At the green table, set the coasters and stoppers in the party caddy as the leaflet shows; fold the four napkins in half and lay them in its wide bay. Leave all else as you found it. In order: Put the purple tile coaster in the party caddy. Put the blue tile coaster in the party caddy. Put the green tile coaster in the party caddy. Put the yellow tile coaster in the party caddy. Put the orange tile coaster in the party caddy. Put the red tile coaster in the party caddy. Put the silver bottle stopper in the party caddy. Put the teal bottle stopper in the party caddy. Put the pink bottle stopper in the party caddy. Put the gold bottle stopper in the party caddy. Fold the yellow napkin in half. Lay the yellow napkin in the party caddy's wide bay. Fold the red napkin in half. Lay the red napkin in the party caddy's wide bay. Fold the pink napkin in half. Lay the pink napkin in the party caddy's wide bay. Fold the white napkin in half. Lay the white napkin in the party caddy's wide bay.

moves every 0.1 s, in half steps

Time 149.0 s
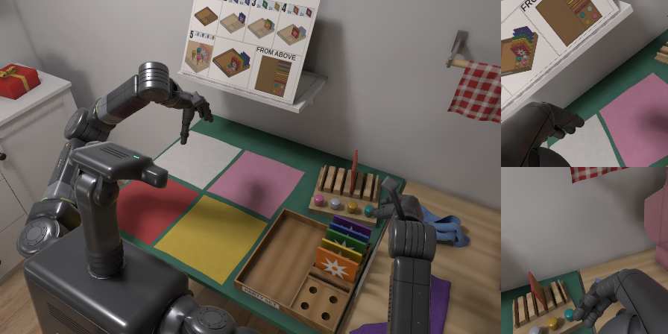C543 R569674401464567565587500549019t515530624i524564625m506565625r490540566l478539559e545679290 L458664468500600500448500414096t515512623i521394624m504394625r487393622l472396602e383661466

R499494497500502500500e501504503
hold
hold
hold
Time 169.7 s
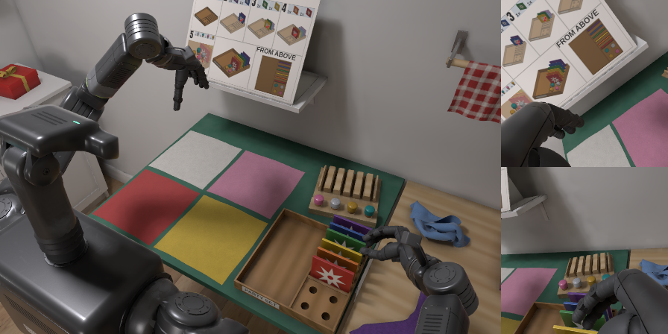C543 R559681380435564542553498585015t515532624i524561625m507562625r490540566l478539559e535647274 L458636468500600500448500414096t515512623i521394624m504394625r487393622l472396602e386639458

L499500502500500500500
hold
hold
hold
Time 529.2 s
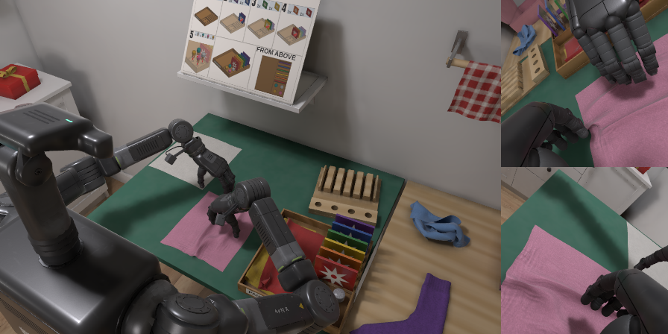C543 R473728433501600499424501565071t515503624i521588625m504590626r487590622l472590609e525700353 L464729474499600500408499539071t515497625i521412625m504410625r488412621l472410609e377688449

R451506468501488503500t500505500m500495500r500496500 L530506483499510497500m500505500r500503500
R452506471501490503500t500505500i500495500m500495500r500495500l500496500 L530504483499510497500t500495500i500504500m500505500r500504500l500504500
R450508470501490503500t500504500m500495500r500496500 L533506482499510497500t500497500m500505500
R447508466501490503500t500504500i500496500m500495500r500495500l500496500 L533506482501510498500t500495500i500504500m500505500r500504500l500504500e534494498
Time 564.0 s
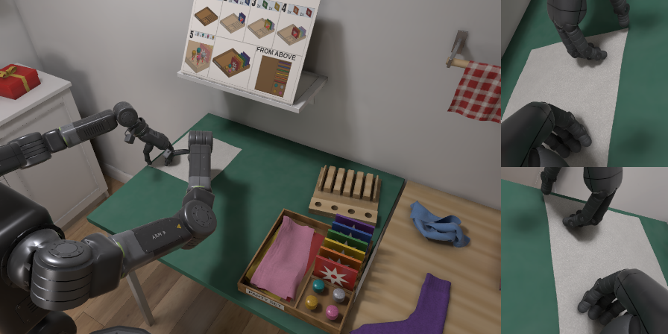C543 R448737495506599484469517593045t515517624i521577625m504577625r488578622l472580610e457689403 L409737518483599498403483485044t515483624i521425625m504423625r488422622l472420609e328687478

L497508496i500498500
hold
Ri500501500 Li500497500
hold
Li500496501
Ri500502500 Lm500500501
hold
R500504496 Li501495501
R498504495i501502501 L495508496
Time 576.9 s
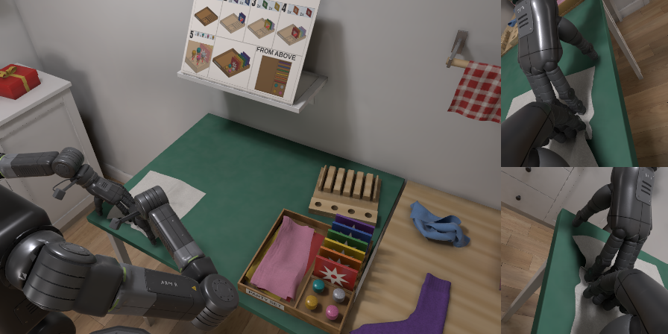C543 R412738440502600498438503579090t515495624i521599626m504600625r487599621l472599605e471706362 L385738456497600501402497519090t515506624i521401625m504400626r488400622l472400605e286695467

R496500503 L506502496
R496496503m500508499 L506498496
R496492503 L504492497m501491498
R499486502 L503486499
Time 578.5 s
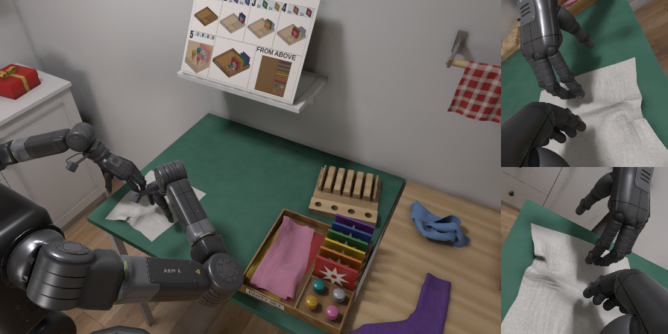C543 R424728452503600496437506578090t515495624i521600625m504599625r487599621l472599605e474699371 L391728473495600501402495520090t515506624i521401626m504400625r488400622l472400605e294690473

R537500553 L533500557
R539502554 L533500557
R539502554 L533500557
R540502556 L535502558
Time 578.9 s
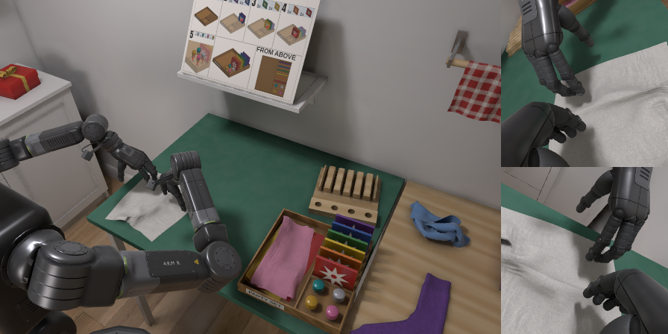C543 R434729466503600496437506578090t515495624i521600625m504599625r487599621l472599605e473697378 L398729487495600501402495520090t515506624i521401626m504400625r488400622l472400605e302690476

R538502555 L535502558
R537500553 L532502555
R533502547 L527502550
R527504537 L523506540
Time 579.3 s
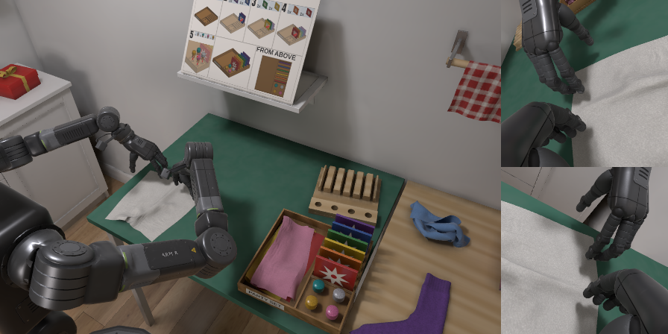C543 R441730476503600495437506578090t515495624i521600625m504599625r487599621l472599605e470694386 L405730498495600500402495520090t515506624i521401626m504400625r488400622l472400605e312689477

R520510527 L518510528
R511514514 L508514515
R503516504 L502514505
R499514497 L499512497
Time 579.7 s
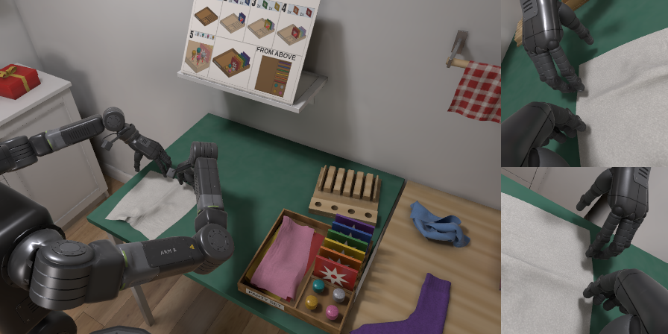C543 R443733479503600496437505578090t515495624i521600625m504599625r487599621l472599605e468694388 L407733502495600501402495520090t515506624i521401626m504400625r488400622l472400605e316689477

R499508497 L499508497
hold
hold
hold
R499500497 L502500496
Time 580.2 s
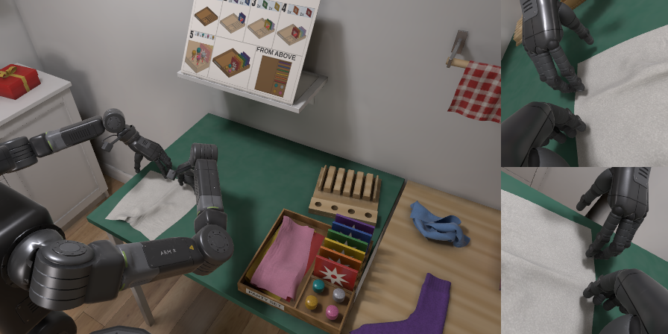C543 R443734479503600496438505578090t515495624i521600625m504599625r487599621l472599605e468694388 L407734502495600501402495520090t515506624i521401626m504400625r488400622l472400605e316690477

R499502497 L500504496
R499506497 L499508497
R499510497 L498510499
R499514497 L499514497
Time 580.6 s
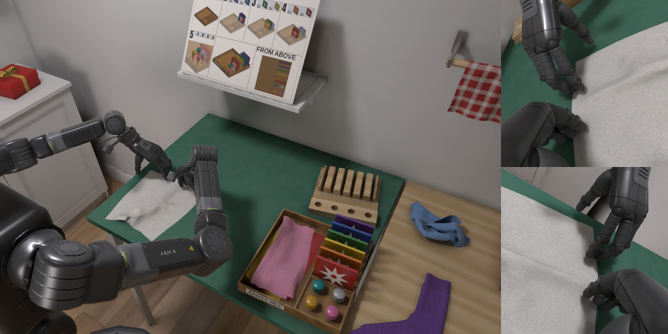C543 R443736479503600496438505578090t515495624i521600625m504599625r487599621l472599605e468695388 L407736501495600501402495520090t515506624i521401626m504400625r488400622l472400605e316691477

R499514497 L499514497
R499510497 L499512497
R499506497 L499506497
R499506497
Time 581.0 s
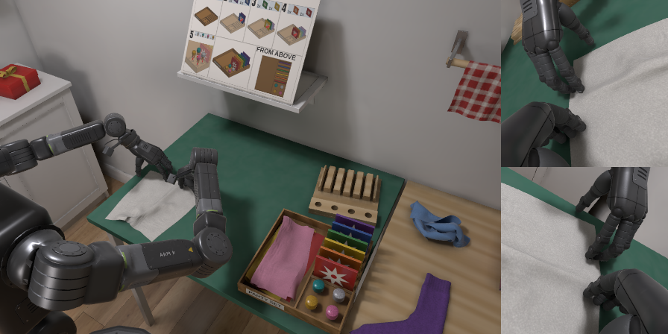C543 R443738479503600497438505578090t515495624i521600625m503599625r487599621l472599605e467696388 L407738501496600501402496520090t515506624i521401626m504401624r488400622l472400605e316692476

Rm501500501 L499506497m500500501
R498504499 Le503494504
R496504500 L502506496
R494504499m501501501 L503506495m500499501
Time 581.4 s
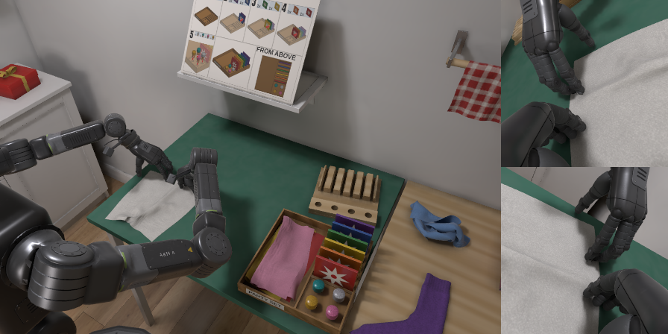C543 R442738480503600497438504578089t515495624i521600626m503597625r487599621l472599605e467696388 L407738501496600501402496519089t515506624i521401626m504403625r488400622l472400605e316691476

R493504501 L505506494m500498501
R493506501m501504501 L505506494
R491506500m502505501 L503506493m500495501
R491506500m502507500 L503506493m500493501
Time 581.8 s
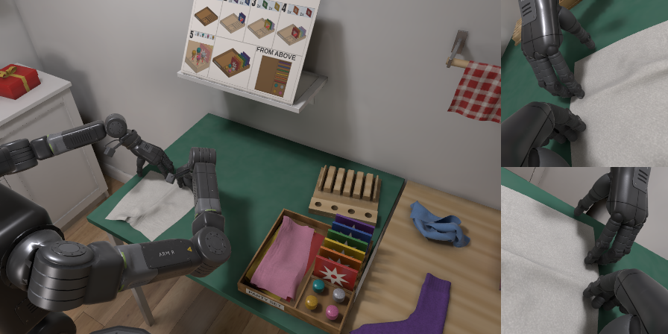C543 R442738480503600497438504578087t515495624i521600626m503594626r487599621l472599605e466696388 L408738500496600501402496519087t515506624i521401626m503406625r488400622l472400605e317691476

R489506499m502509500 L506506492m501491501
R488506501m502510500 L506506492m501490501
R488506501m502511500 L507508490m501487500
R488506501m502512500 L507508490m501486500
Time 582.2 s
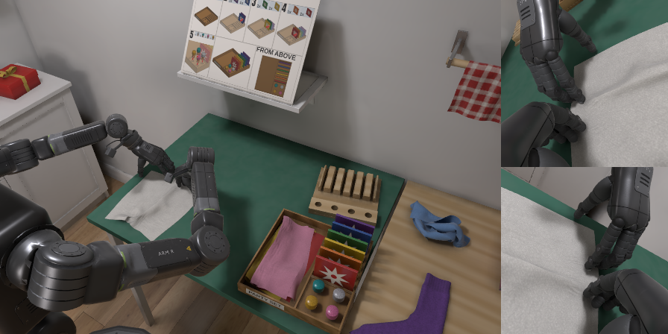C543 R441738481503600497438504578088t515495624i521600626m504595626r487599621l472599605e466696389 L409738500496600501402496519087t515506624i521401626m503407626r488400622l472400605e317691476

R488506501m502513499 L507508490m501485499
R490506502m502513499 L507508490m502484499
R491506500m501512499 L507508490m502484499
R493504501
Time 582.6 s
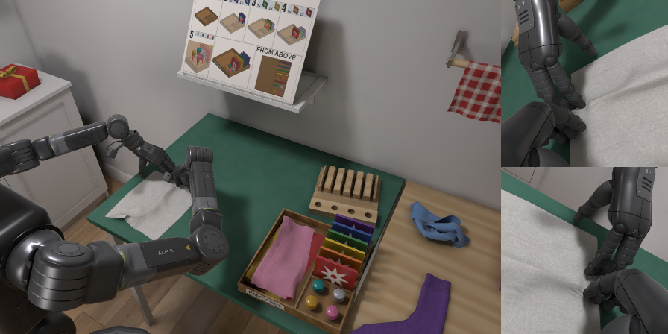C543 R439738482503600497438504578090t515495624i521599626m505601625r487599621l472599605e465696390 L410738499496600501402496519090t515506624i521401626m504402626r488400622l472400605e318691476

Lm501486499
R496504500 L503508493
hold
Rm500506500
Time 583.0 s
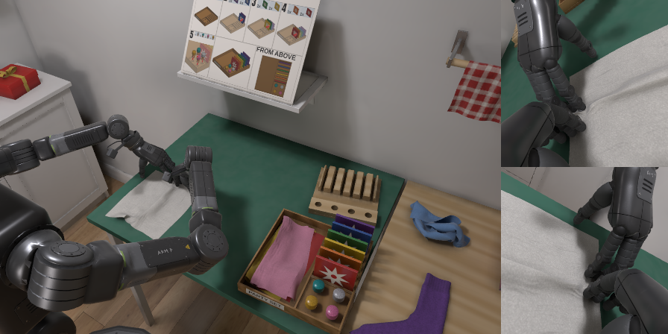C543 R439738482503600497438504578091t515495624i521599626m505602625r487599621l472599605e465696390 L411738499497600501402496519091t515506624i521401626m504399625r488400622l472400605e318691476

Rm500505500 Lm501490499
Rm500504500
Lm500491499
Rm500503500 L503506495
L503504495m500492499
R499502497i500500499m499502500 L503502495
R499496497 L502498496m500493499
R499492497 L502492496m500494499
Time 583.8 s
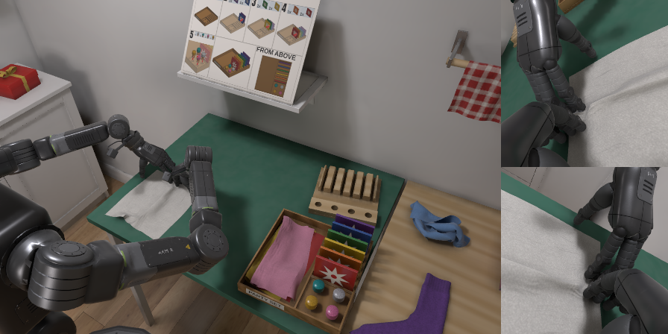C543 R439737482503600497438505578091t515495624i521599625m504602625r487599621l472599605e465696390 L411738499496600501402496519092t515506624i521401626m504396625r488400622l472400605e318691476

R502484496i500500501m500501501e508488502 L499484497m500496499
R503478495i500500501m500499501 L496476498m501500500
R503472493m500498500 L494472499m501502500
R505470494m500497500 L490472502m500506501
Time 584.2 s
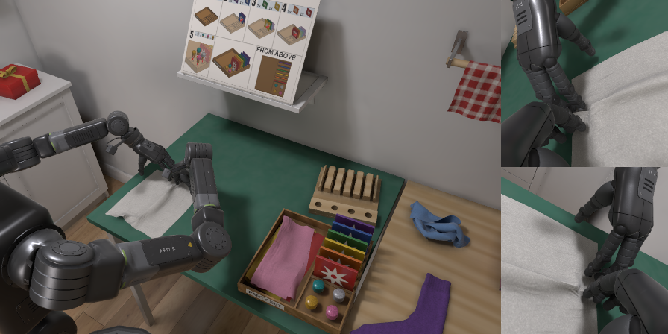C543 R439734481503600496438505578091t515495624i521599626m504602626r487599621l472599605e467694390 L410734499495600501402495520094t515506624i521401626m505394625r488400622l472400605e318690477

R508470493m500497499 L491470505m499507501
R507470490t500501500i500498500m500499500r500499500l500499500 L491470505t500498500i500501500m499503501r500502500l500501501
R497476483500496500500t500503501i500499500m500501500 L496476505500504500500t500499500
R483482474502494501500t501509501i500496500m500499500r500496500l500498501 L499484506500508500500t500494501i500503500m500501500r500505500l501504502
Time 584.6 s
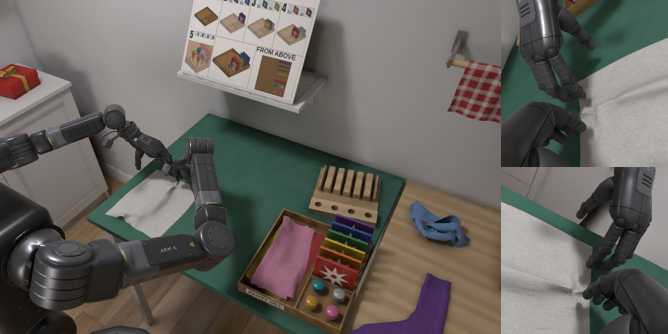C543 R440728479504600496437505577088t515496625i521598626m504600626r487599621l473596607e469692389 L409729500495600501402495520089t515505625i521402626m504399626r488401622l472401605e317688478

R468492461501490503500t500503500m500496500 L506492507499510497500t500498500i500501500r500501500l501500500
R459496452501486503500t500501499i500496500r500495500l500499501 L510496507499512497500t500496500i500504500m500507500r500504500l500502501
R452500447501484503500t500500499i500497500m500495500r500496500l500498501 L513498506499516497500i500504500m500504500r500504500l500504502
R450500448503484504500t500503500i500497500m500495500r500495500l500497501 L514498507499516497500t500497500i500504500m500506500l500504502
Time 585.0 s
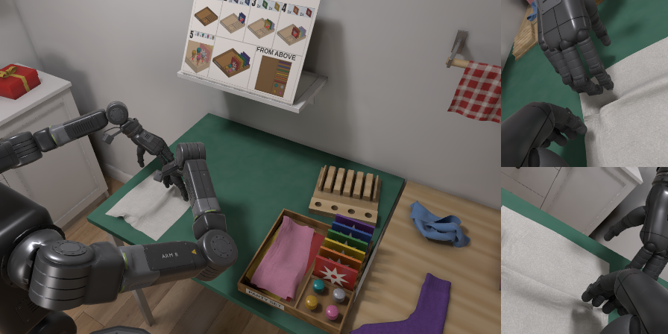C543 R432727471502600498430503571080t515500625i521593626m504596626r487593621l473594607e470695384 L411728502497600501404497529080t515500625i521406626m504404626r488406622l472404607e321687479

R452502451501486503500t500504500i500497500m500495500r500496500l500497501 L516502503499514497500t500497500i500504500m500504500r500504500l500504502
R452502457501488503500t500504500i500497500m500495500r500495500l500496501 L518502500501512498500t500497500i500504500m500505500r500504500l500504502
R451504464502488501500t500504500i500497500m500495500l500497501 L524504491501512498500t500497500i500504500m500505500r500504500l500504501
R449506467502488501500t500504500i500497500m500495500r500496500l500496501 L528504487499512497500t500497500i500504500m500505500r500504500l500504501
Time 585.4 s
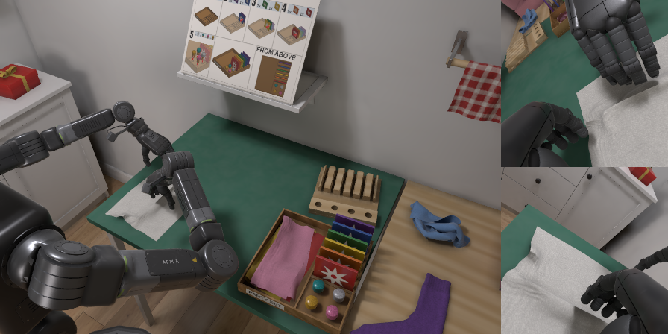C543 R422728462501600499424501565070t515505625i521589626m504590625r488588621l473590609e471698379 L415729502498600501408498538071t515497625i521411626m504409626r488411622l473411609e327686478

R450506470501488503500t500504500i500497500m500495500r500497500 L530506483499510497500t500497500i500504500m500505500r500504500l500502500
R450506470501490503500t500504500i500496500m500495500r500496500l500496500 L528504482499510497500t500497500i500504500m500505500r500505500l500501499
R450508470501490503500t500504500m500496500 L529506480501510498500t500497500i500504500m500505500r500504500l499499499
R448508469501490503500t500504500i500496500m500495500r500496500l500497500 L531504481499510497500t500497500i500504500m500505500r500505500l499498499
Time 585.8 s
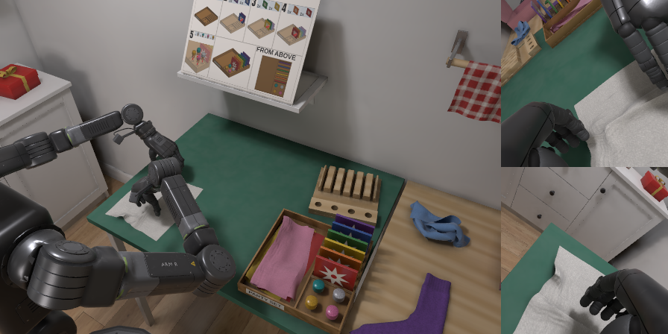C543 R412730456500600500419500558060t515509625i521585626m504584626r488584621l473585609e469701378 L421730499500600500411500545063t515494625i521416626m504416626r488416622l474417611e333686477

R452506471501490503500t500504500i500496500l500498500 L531504481499510497500t500497500i500504500m500504500r500503500l499497498
R454506472502490501500t500504500i500496500m500497500r500497500l500498500 L527504484499510497500t500497500i500503500m500503500r500503500l499495498
R464504479500492500500t500501500i500499500 L522504486501508498500t500497500l499492498
R476502486t500507499i500497499m500497499l500499500 L513502491t500496500l499492498
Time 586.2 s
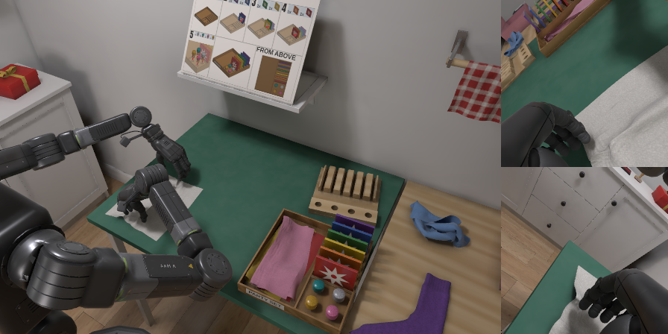C543 R403731450499600501415499553052t515513625i521581626m504580626r488580621l473582609e467704378 L427732496501600499414502551055t515490625i521420626m504420626r488420622l473416611e340686475

R488500492499498502500t500501500i500498500m500500499 L504498495500502500500t500496500
Rt500505500i500497500m500499500 L502498496t500498500i500502500m500501500
Rt500498500i501500500m500501500 Lt500492499i500505499m500503499
Rt500498500 Lt500499500i501500500m500501500l500508500
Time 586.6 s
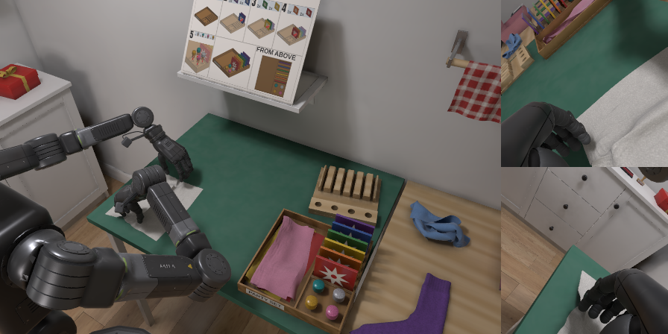C543 R401732450498600501415498552046t515517624i521578625m504579625r488580621l473582609e466704378 L428732495501600499415502552049t515486625i521422625m504421625r488420622l472410609e341686475

Ri500501500m500501500 L498498499i500498500
Lm500499500
L496498500t500501500i500499500
R500500500
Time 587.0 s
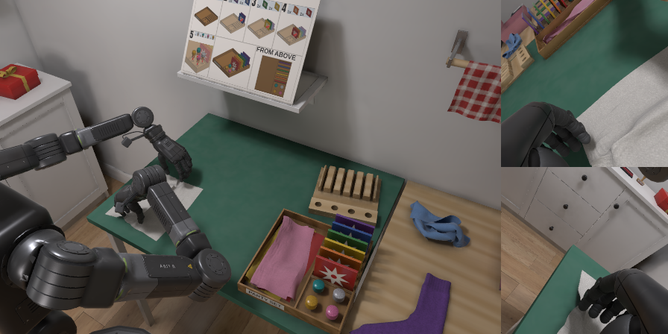C543 R401732450498600501415498552050t515515624i521579625m504579625r488580621l473582609e466704378 L428732495501600499415502552050t515486625i521421625m504421625r488420622l472418609e341686475

hold
R498498499
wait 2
R498502499 L499500497i500501500
R500504500t500501500i500498500m500498500r500498500l500498500 L499504497t500499500r500501500l500502500
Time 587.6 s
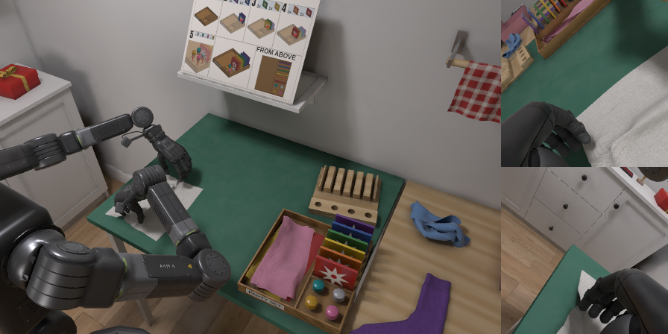C543 R401732450498600501415498552050t515515624i521579625m504579625r488580621l473582609e466704378 L427732495501600499415502552050t515486625i521421625m504421625r488420622l472418609e340686475

R499510502502500501500t500505500m500499500 L500510496t500494499i500503500m500501500
R501514503t500502500m500498500 L502514496t500498500i500502500m500502500r500502500
R499516502t500505500i500497500 L502514496499500497500t500494500i500503500
R500514500t500499500i500499500 L499512497t500502500i499500500m500501500
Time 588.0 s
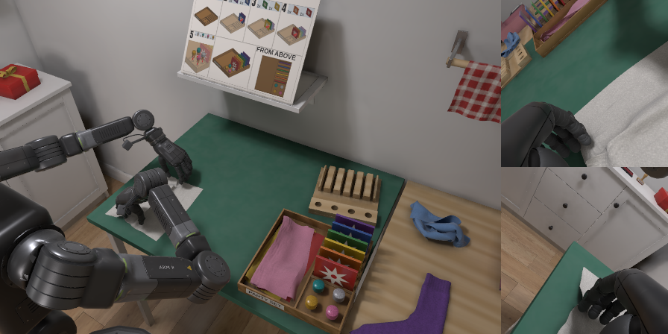C543 R401735451498600501415497552045t515518624i521577625m504577625r488578621l472580609e465706377 L428735495502600499415502552044t515482624i521423625m504423625r488422622l472420609e341688474

R498512499 L498512499t500502500i500499500
R498510499i500501500 L498510499i500499500
R498508499 L499508497
R500508500 L499506497
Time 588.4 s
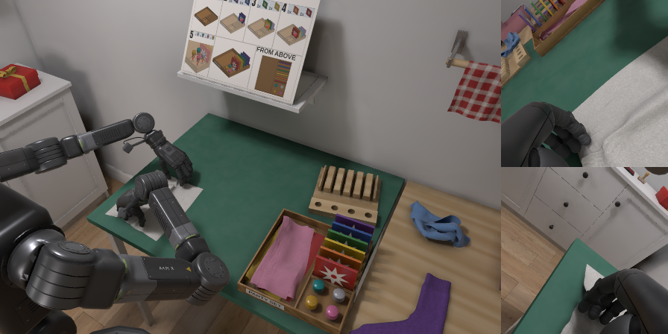C543 R401738451498600501415497552045t515517624i521577625m504577625r488578621l472580609e465706376 L428737495503600498415503552046t515484624i521423625m504423625r488422622l472420609e341689473

R501506498 L498504499
R501504498 L498502499
hold
Rt500499500
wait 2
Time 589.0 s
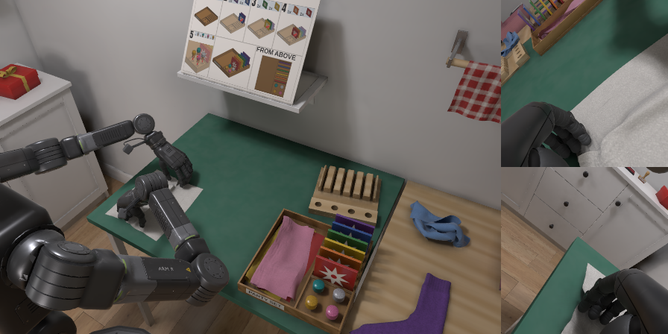C543 R401738451498600501415498552045t515517624i521577625m504577625r488578621l472580609e465707376 L428738495502600499415503552045t515483624i521423625m504423625r488422622l472420609e341689473

Rt500503500i500498500r500495500l500495500 Lt500496500i500502500m500501500r500505500l500505500
Rt500512498i500494499m500497499r500494500l500494500 Lt501488498i500506499m500503499r500506500l500506500
R501504498501500503500t501520496i500490498m500495499 Lt502480496i500510498m500505499
Rt501522495i500490498m500494499r500497500l500497500 Lt502478495i500511498m500506499r500503500l500504500
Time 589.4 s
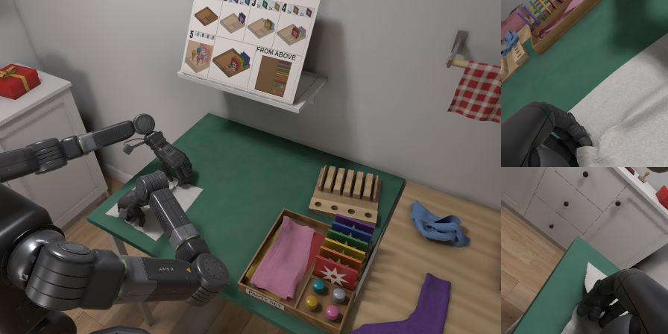C543 R402738451498600501415497552029t516527622i521569624m504574624r488573621l472574609e465707376 L428739495502600499415503552026t516469622i521431624m504427624r488428622l472426609e341689473

Rt501519496i500492499m500495500r500497500l500497500 Lt501485496i500509498m500506499r500504500l500504500
Rt501511498i500494500m500495500r500495500l500495500 Lt500491498i500507499m500506499r500505500l500505500
Ri500494499m500494499r500495500l500495500 Lt500495499i500505500m500506500r500505500l500505500
Rt500505499i500494499m500493499r500495500l500495500 Lt498515505i500495503m500501502r500501500l500501500
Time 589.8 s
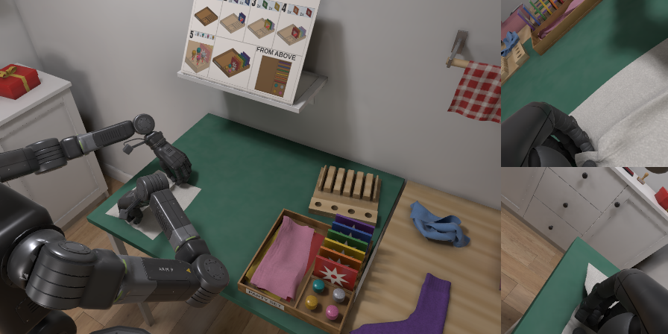C543 R401739451497600502415496552007t517542620i521561623m504568624r488567621l472569609e465707376 L428738495502600498415503552006t517458619i521439623m504434624r488433622l472431609e341689473

R499498497502500501500i500495499m500494499r500495500l500495500 Lt499510504i500495502m500498501r500503500l500503500
Rm500496500r500496500l500496500 L498498499499500497500t500502501i500499500m500499500r500504500l500504500
Rt500503500i500497500m500497500r500496500l500496500 Lt501487497i500507498m500503499
Ri500497500m500497501r500497500l500497500 Lt501485495i500508498m500504499
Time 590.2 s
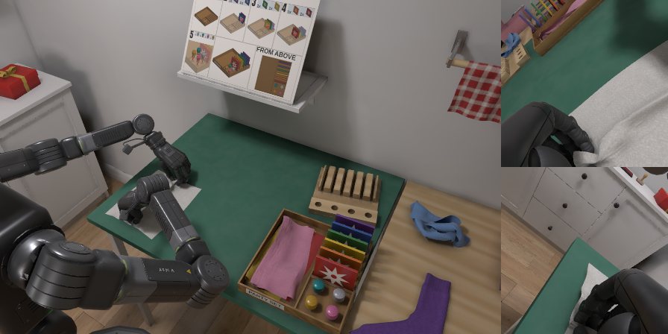C543 R401739451497600503415496552002t516544620i521558623m504562623r488562622l472564609e465707375 L428738495504600498415504552008t516460621i521439624m504434624r488437622l472435609e340690473

R500498500501500503500t500504499i500496499m500497500r500497500l500497500 Lt501488496i500507498m500504499
Rt500504499m500497500r500497500l500497500 Lt501492497i500505499m500504499r500502500l501502500
Rt500503500r500497500 L501498498498500499500
Rt500501500i500497499 Lt501494498i499505499
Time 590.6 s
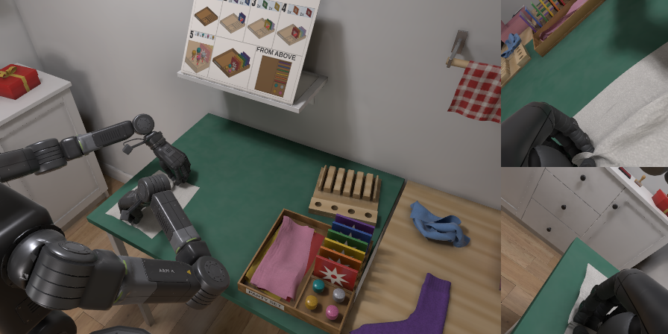C543 R401739451495600503415494552000t516544620i521558624m504560624r488558622l472560609e465707375 L428738495504600497415505552000t516455620i521441624m504438623r488439622l473437609e341690473

Rt500498501i500498500r500498500l500498500 Lm500502500r500502500l500502500
Rt499496502i500499501m500501501 Lt500495499
Rt499495502i500500501 Lt500497499i500504499
Rt499495502r500499500l501499500 Lt500500501i500502500m500500501r500501500l500501500
R499500497r500498500l501498500 Lt500503502i500501500r500501500l500501500
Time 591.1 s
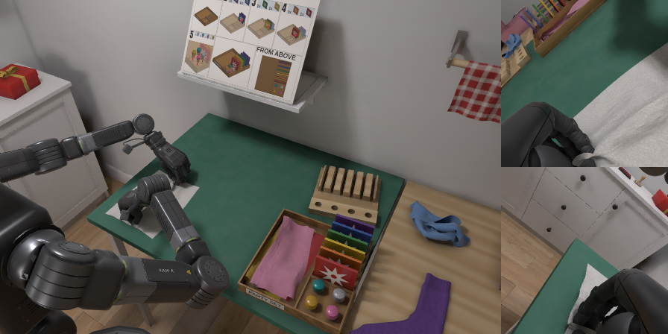C543 R401738451495600503415494552003t516541622i521558624m504560625r488556622l472558609e465707375 L428738495504600497415505552001t516456621i520441624m504438624r488441622l473439609e341689473

Rt500495502 Lt500505502
Ri500501501l500499500 Lr500502500l500502500
Lt500504501i500499501
hold
Rm500499500r500499500l500499500 Lt499503501
Rt500496501 Li501499500
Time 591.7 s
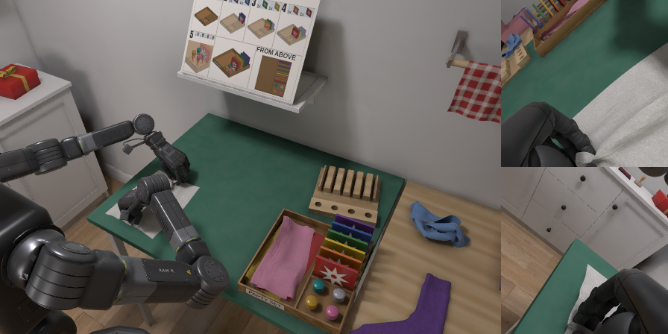C543 R401738451495600503415494552004t515540623i521558625m504560625r488554622l472556609e465707375 L428738495504600497415505552007t515461623i521440625m504438625r488443622l473441609e341689473

Lt500503501m500499500
Lt500499500i500501500m500501500
Rt500495501r500503500l500503500 Lt501493498i500504499m500502500
Rt500496501r500502500l500502500 Lt500502501i500501500m500501500
Rt500503500i500497499m500499500r500499500l500499500 Li500502501m500504501
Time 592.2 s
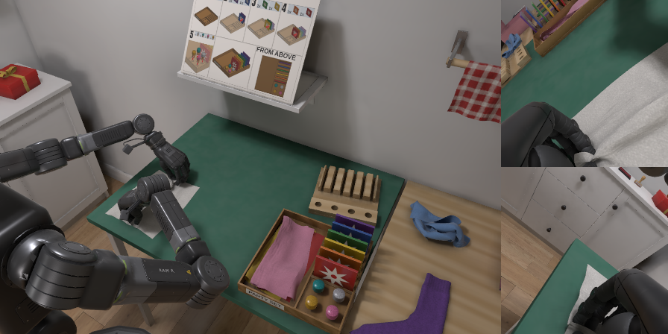C543 R401738451495600503415494552004t515539623i521558625m504559625r488556622l472558609e465707375 L428738495504600497415505552003t516459623i521442625m504439625r488443622l473441609e341689473

Rt501511496i499493497m500497499r500498500l500498500 Lt499504502
Rt502516493i499490496m500496498 Lt499504501i500501500m500502500r500501500l500501500
Rt502515494i499491497m500496499r500499500 L498500499t500493498i500504498m500502498r500504500l500504500
Lt501485495i499508497m500504498r500505500
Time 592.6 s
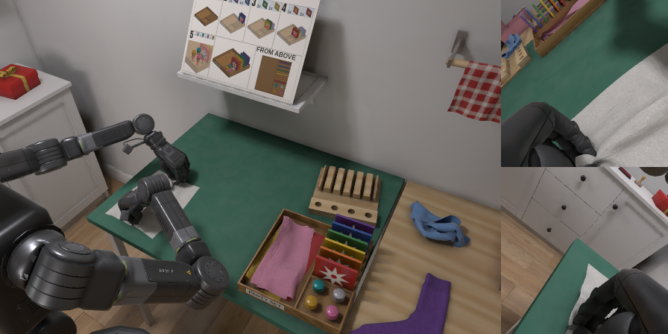C543 R401738451495600503415494552000t515543622i520556624m504557624r488554622l472556609e465707375 L428738495504600497415505552003t516461624i521444625m504442625r488444622l472442609e341689473

Ri500491497 Lt502481493i499510497m500505498l500503500
Rt502515494i500490497m500497499r500499500l500499500 Lt502482493i499510497
hold
Rr500499500l500498500 Lt502483493i500511496l500501500
Ri499490496r500499500 Lm500504499
Rt502516494m501497499r500499500
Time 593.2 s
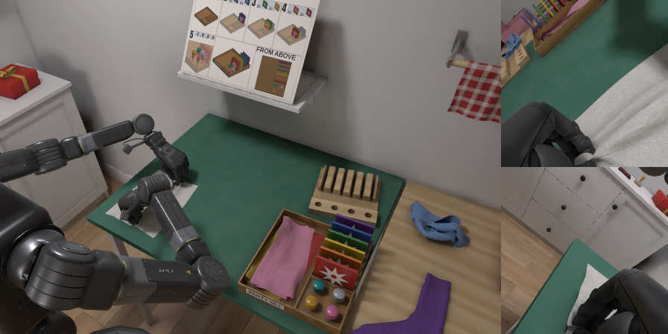C543 R401738451495600503415494552000t515543622i521555625m504555624r488552622l472554609e465707375 L428738495504600497415505552000t515456623i522444626m504444625r488448622l472446609e341689473

Li499512495l500501500
Lt502483493r499501500
Ri500489496r500499500
hold
Ri499488496l500499500
Rt502516493
hold
R498500499m500496499r500499500 L501498498
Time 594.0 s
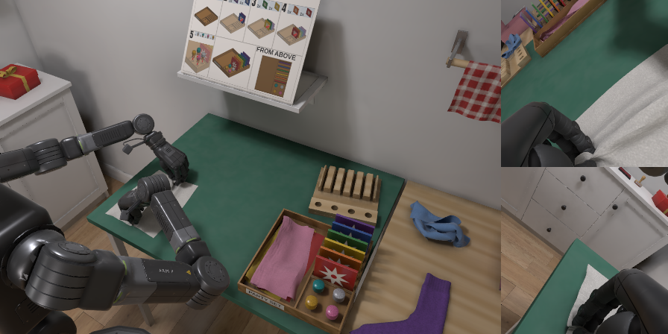C543 R401738451495600503415494552000t515543623i521555625m505555624r488551622l472553609e465707375 L428738495504600497415505552000t516456623i522443626m504444625r487449622l472447609e341689473

R498496499 L501494498
R498490499 L500490500
R498486499m500496498 L498484499m501504498
R499482497i500488495l500499500 L498482499
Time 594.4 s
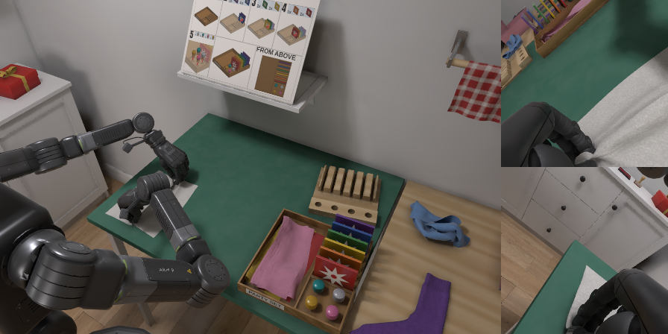C543 R401737451495600503415494552000t515543623i521555625m504555624r488551622l472553609e465707375 L428736495504600497415505552000t516456623i522443626m504444625r487449622l472447609e341689473

R499480497 L498480499e497488507
R499478497 L499478497
R498474499 L499474497
R496470498 L499470497502500501500
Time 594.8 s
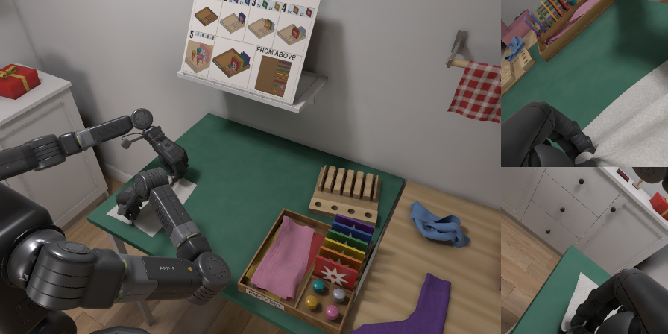C543 R401732451495600503415494552000t515544623i522555625m504555624r488551622l472552609e466705376 L428732495504600497415505552000t516456623i522443626m504444625r487449622l472447609e340687475

R497464496499500497500 L498464499
R498460495 L499460497
R497456496 L499458497
R497458496498500499500 L499458497501500503500
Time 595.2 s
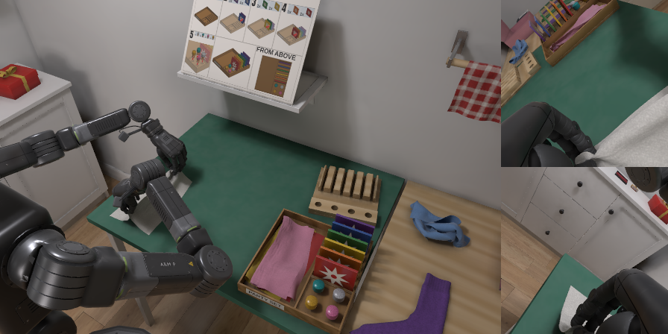C543 R401724450496600502415496552000t515544623i522555625m504555624r488551622l472552609e467703379 L428724495503600498415504552000t516456623i522443626m504444625r487449622l472447609e339684476

R497458496 L499458497
R498458495499500497500 L497456496
R495456496499500497500 L497456496
R495456496 L499454497501500503500
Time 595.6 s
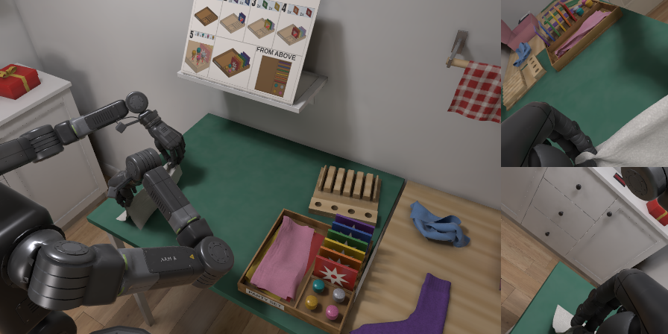C543 R400716449498600502415497552000t515544623i522555625m504555624r488551622l472552609e468699383 L428716494502600499415503552000t516456623i522443626m504444625r487449622l472447609e339681478

R496456494498500499500 L498456495
R494456493 L499454493
R493456490499500497500 L496456494
R493456490 L494456493
